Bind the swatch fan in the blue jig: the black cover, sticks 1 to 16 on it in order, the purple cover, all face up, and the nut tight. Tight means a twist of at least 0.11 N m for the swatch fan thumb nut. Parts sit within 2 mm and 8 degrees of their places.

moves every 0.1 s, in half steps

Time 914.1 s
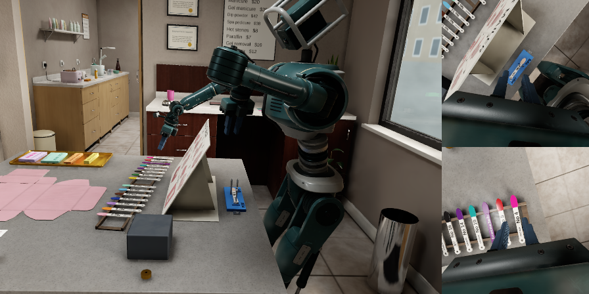C516 R431616653464593502506500600028e517532666 L512566545485596525587500550029e506507459

L397434448500444498500
L382466439500446498500
L378496435500450498500
L378516435498454500500e514514471
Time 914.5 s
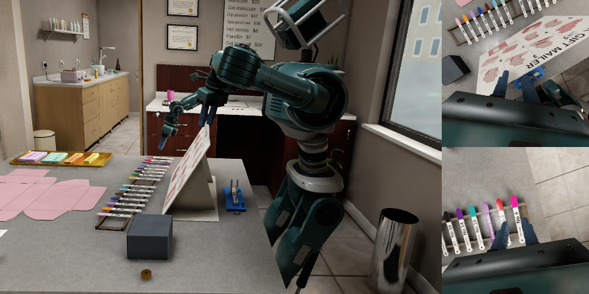C516 R431616653464593502506500600028e517532666 L491560534480596519565499576029e512506450

L380534435498458500500
L384546437498462500500
L388564441500466500500
L395576446500470502500
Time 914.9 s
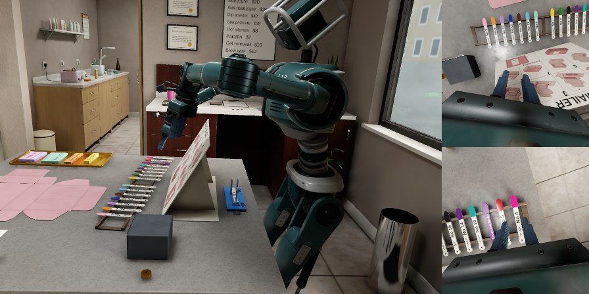C516 R431616653464593502506500600028e517532666 L467569521476596512542499591029e512511447

L401588450500474502500
L407594454500476502500
L409598453500478502500e477544523
L411598455500480502500
